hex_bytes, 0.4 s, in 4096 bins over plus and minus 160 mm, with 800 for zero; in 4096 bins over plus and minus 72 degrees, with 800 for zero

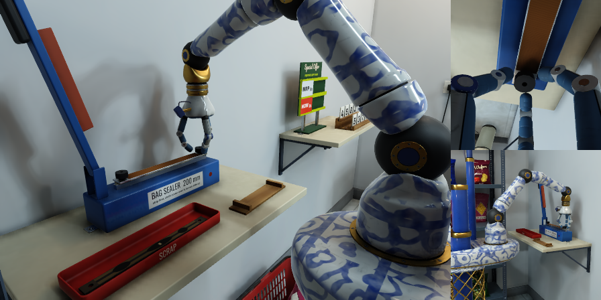R -78 235 822, 0 100 0, -54 0 84, 37, tips 0 -26 146, 23 13 146, -23 13 147. Base. Camera 1194, 0 29 96, 100 1 0

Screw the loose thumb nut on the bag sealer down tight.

7FF7F38027FF800817D8D8008637FF7957CE8008497CC7FF800800800
